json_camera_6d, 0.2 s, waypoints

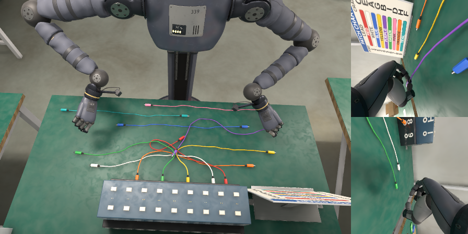R -401 33 948, -69 48 54, 22 85 -48, 10, tips 18 29 107, 17 65 108, 7 44 74, -10 41 66, -22 39 60. L 449 50 1011, 68 29 67, -10 -87 48, 2, tips 17 -35 106, 18 -59 108, 7 -45 61, -10 -43 55, -22 -42 50. Base. Camera 1760, 2 -49 -87
{"right": {"position": [-0.401, 0.033, 0.948], "rotation": [0.693, 0.208, 0.690, 0.218, 0.852, -0.476], "gripper": 0.010, "thumb": [0.018, 0.029, 0.107], "index": [0.017, 0.065, 0.108], "middle": [0.007, 0.044, 0.074], "ring": [-0.010, 0.041, 0.066], "little": [-0.022, 0.039, 0.060]}, "left": {"position": [0.449, 0.050, 1.011], "rotation": [-0.726, 0.395, 0.563, -0.100, -0.871, 0.481], "gripper": 0.002, "thumb": [0.017, -0.035, 0.106], "index": [0.018, -0.059, 0.108], "middle": [0.007, -0.045, 0.061], "ring": [-0.010, -0.043, 0.055], "little": [-0.022, -0.042, 0.050]}, "base": [0.000, 0.000, 0.000]}

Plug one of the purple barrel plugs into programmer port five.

{"right": {"position": [-0.401, 0.033, 0.949], "rotation": [0.693, 0.208, 0.690, 0.218, 0.852, -0.476], "gripper": 0.011, "thumb": [0.017, 0.029, 0.107], "index": [0.017, 0.065, 0.108], "middle": [0.007, 0.044, 0.074], "ring": [-0.010, 0.041, 0.066], "little": [-0.021, 0.040, 0.059]}, "left": {"position": [0.409, 0.059, 0.992], "rotation": [-0.728, 0.289, 0.622, 0.057, -0.878, 0.474], "gripper": 0.000, "thumb": [0.019, -0.046, 0.100], "index": [0.020, -0.048, 0.102], "middle": [0.007, -0.045, 0.062], "ring": [-0.010, -0.043, 0.054], "little": [-0.022, -0.042, 0.050]}, "base": [0.000, 0.000, 0.001]}
